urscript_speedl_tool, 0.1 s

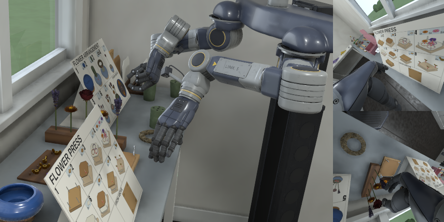R -76 478 1459, -86 49 15, 29 71 -64, 22, tips 15 28 124, 24 65 125, 6 65 125, -10 40 66, -22 39 60. L 47 519 1049, -1 100 1, 59 0 81, 96, tips 15 12 123, 21 -106 124, 4 -106 125, -13 -107 122, -28 -104 102. Base. Camera 730, 3 37 93, 100 -9 0

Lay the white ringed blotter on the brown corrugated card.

speedl(in_tool([0.050, -0.173, 0.030, 0.01, 0.30, 0.71]), a=5) # right
rq_move(195) # right
set_thumb([0.000, 0.000, 0.000]) # right
set_index([0.000, 0.000, 0.000]) # right
set_middle([0.000, 0.000, 0.000]) # right
set_ring([0.000, 0.000, 0.000]) # right
set_little([0.000, 0.000, 0.000]) # right
speedl(in_tool([0.000, 0.000, 0.000, 0.00, 0.00, 0.00]), a=5) # left
rq_move(0) # left
set_thumb([0.000, 0.000, 0.000]) # left
set_index([0.000, 0.000, 0.000]) # left
set_middle([0.000, 0.000, 0.000]) # left
set_ring([0.000, 0.000, 0.000]) # left
set_little([0.000, 0.000, 0.000]) # left
set_base([0.000, 0.000, 0.00])
